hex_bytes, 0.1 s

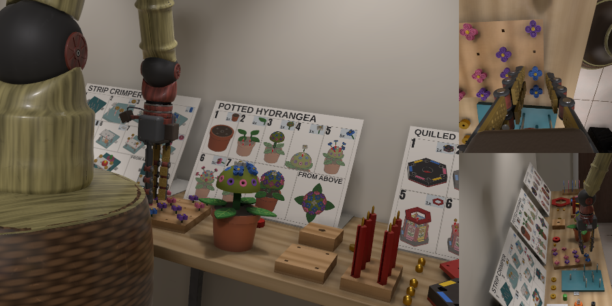R -147 335 1162, 0 100 -1, -32 -1 -95, 33. Base. Camera 412, 2 19 98, 100 -8 0

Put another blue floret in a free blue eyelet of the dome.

802802831800800800C07800800800
